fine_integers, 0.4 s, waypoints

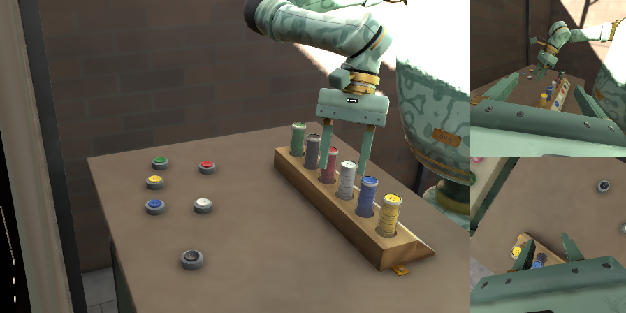R 454 -17 168, 36 22 -91, 51 -86 -1, 52. L 381 202 269, 14 -99 -7, -99 -13 -10, 110. Base. Camera 1056 435 562, -56 -69 -46, -78 62 2
45441,-1715,16826,-28508,-7837,-6216,5179,38066,20152,26935,13192,-12712,13454,11000,0,0,0

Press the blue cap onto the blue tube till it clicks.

53420,-14273,11939,-30167,-2818,-6296,5179,38068,20118,26942,13194,-12722,13452,11000,7,7,2
